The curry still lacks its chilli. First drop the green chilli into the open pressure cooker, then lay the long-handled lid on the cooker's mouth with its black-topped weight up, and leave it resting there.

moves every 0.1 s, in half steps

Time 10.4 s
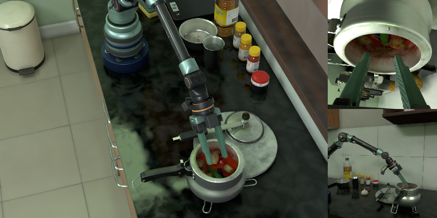C548 R531816483526581447586505550040

R499468504
R498446516502494504500
R496436529503488510530
R493450542505482514500
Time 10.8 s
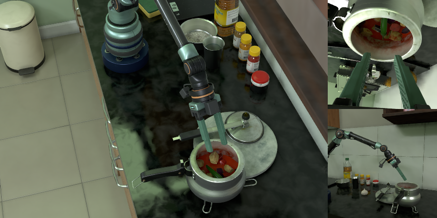C548 R530804487525583450583508556042

R492474554506476519500
R491492558507472520500
R491500558507472520500
R491504556508472519500
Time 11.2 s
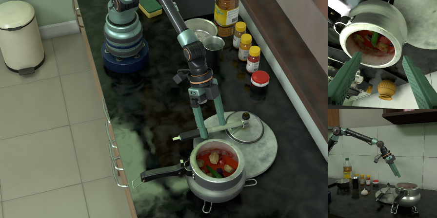C548 R528802500522589459568516572070

R490508553508472519500
R490512550508470519500
R494514545508470519500
R494518541508472516500
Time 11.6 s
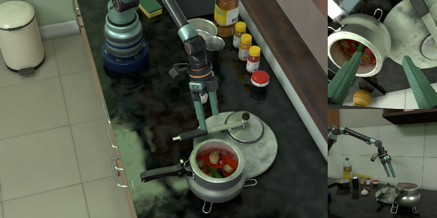C548 R526805510518594469547519586070

R493522540508472516500
R492524537510470517500
R495526534511470516500
R494532531509470514500
